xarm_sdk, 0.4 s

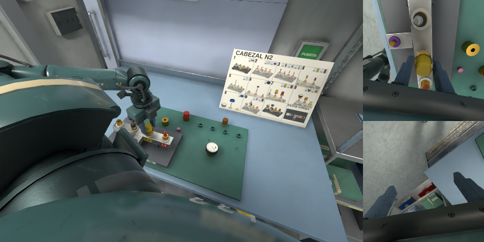R 358 -214 330, 0 0 -100, 0 100 0, 110. L 262 440 116, -1 1 -100, 99 16 0, 37. Base. Head 47 46. Camera 84 59 563, 47 51 -72, 73 -68 0
right.set_servo_cartesian([357.8, -213.6, 330.4, 180.0, 0.0, 180.0])
right.set_gripper_position(850)
left.set_servo_cartesian([261.8, 440.3, 116.1, -179.7, -0.4, 99.4])
left.set_gripper_position(287)
base.move(0.0, 0.0, 0.0)
head.move(47.2, 45.8)

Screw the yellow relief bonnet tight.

right.set_servo_cartesian([357.6, -213.7, 330.1, 180.0, 0.0, 180.0])
left.set_servo_cartesian([261.3, 440.2, 116.0, -179.8, -0.4, 143.4])
base.move(0.1, 0.0, 0.0)
